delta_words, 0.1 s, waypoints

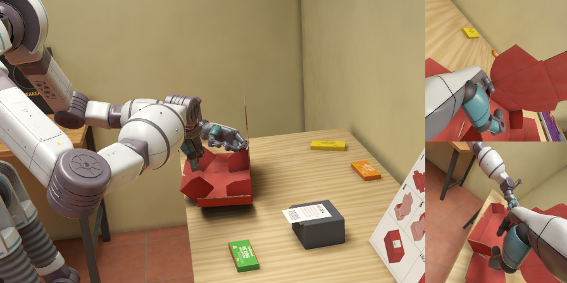R -104 691 1653, 18 98 1, 4 -2 100, 16, tips 24 32 133, 26 83 135, 8 54 93. L -5 729 1881, 9 15 -98, -94 -31 -13, 32, tips 24 -22 137, 24 -94 138, 9 -54 93. Base. Camera 823, -3 35 94, 100 8 0

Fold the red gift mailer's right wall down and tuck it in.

R right 2 open 1t500500500i500500500m500500499 L down 6 near 1 tipleft 1 open 3t500501500i496494501m500500500
